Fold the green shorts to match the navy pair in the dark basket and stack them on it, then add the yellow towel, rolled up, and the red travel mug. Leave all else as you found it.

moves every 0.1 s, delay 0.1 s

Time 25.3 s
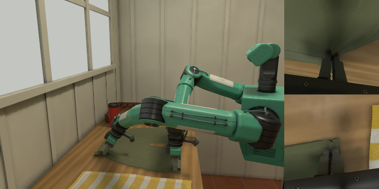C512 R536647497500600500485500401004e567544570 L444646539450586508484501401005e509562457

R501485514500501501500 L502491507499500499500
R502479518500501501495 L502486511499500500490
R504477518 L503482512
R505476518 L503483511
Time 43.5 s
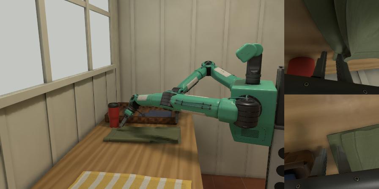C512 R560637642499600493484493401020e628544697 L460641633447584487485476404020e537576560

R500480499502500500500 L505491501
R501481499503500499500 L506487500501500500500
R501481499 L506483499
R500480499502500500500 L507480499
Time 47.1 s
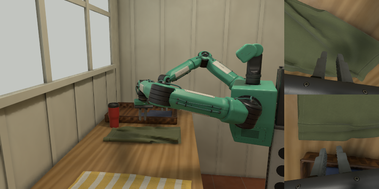C512 R533615636500600500401500488020e610527675 L498615588495600507401496486020e520553491

R476499491500510501500 L512499486497511498500
R477499491500510500500 L512499487496511498500
R477499492500510500500 L511499488496511499500e501498496
R477499492500510501500 L511499488497511499500e501498495
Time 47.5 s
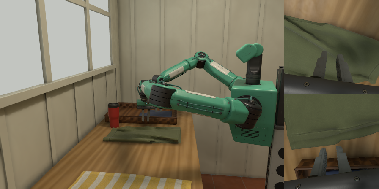C512 R523615633501600500400501504020e602529668 L503615582498600503400498503020e520553488

R478499492500510501500 L511499489497510498500e501499495
R483499494500507500500 L509499492498507498500
R492500497500503500500 L505499496
R499499500500501501500 L502499499500501500500
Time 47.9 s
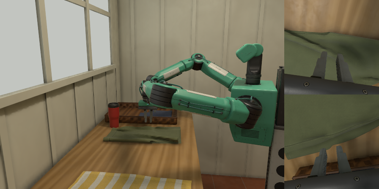C512 R514615630501600500401501516020e597531663 L506615578500600500401500515020e521553486

hold
hold
hold
hold
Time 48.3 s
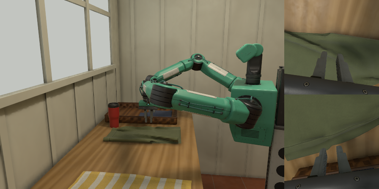C512 R514615630500600500401500516020e597531663 L506615578500600500401500516020e521553485

L501500502
hold
L501499502
hold
L501499500
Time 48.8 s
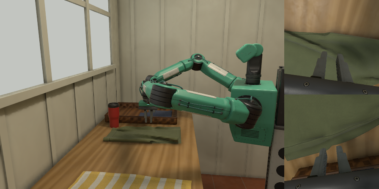C512 R514615630500600500401500516020e597531663 L506615579500600500401500516020e520553486

R501500500500500500540 L501500500500500500540
R501507499500500500540 L501507500500500500540
R500516498500500500540 L500515501500500500540
R499523497500500500520 L499523502
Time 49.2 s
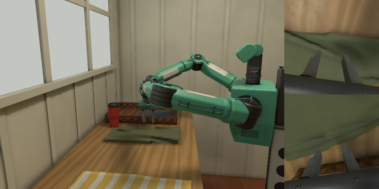C512 R514617630500600500401500516063e596533663 L506617579501600500401500516060e520554486

R498528497e489524504 L498528503
R498531497e488528505 L499532503
R499533498e488525501 L499532503500500501500
R499532497 L499531503
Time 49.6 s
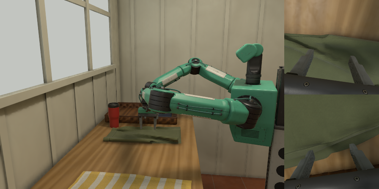C512 R513628628500600500401500516072e593540664 L505628579501600500401501516072e519559488

R499531496 L499530502e497513507
R498527497 L499527502
R499523497 L500523502
R500513498 L501514501
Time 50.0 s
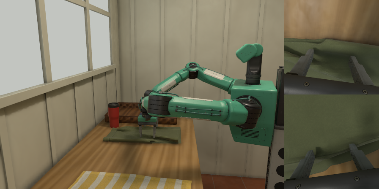C512 R512642627500600500401500516072e589548663 L504642581500600500401500516072e517566491

hold
R501499501
hold
hold
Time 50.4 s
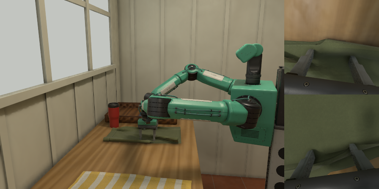C512 R511645627500600500401500516072e588549663 L504645581500600500401500516072e517567491

hold
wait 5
R502501501 L501501500
R502502501 L501502500
R501503500 L501503500
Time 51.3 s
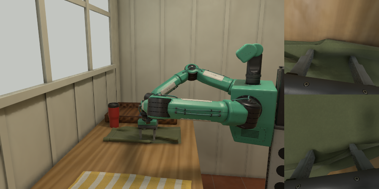C512 R512645627500600500401500516072e588549663 L504645581500600500401500516072e517567491

R501503500 L501503500
R501503500 L501503500
R501503500 L501503500
R501504500 L501503500
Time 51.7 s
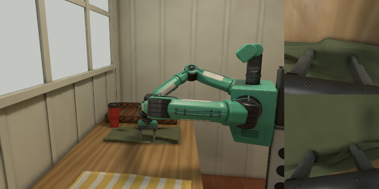C512 R511647627500600500401500516072e588550663 L504647581500600500401500516072e517568491

R501504500
hold
hold
L501503500
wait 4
R501503500500500499490 L501503500499500500490
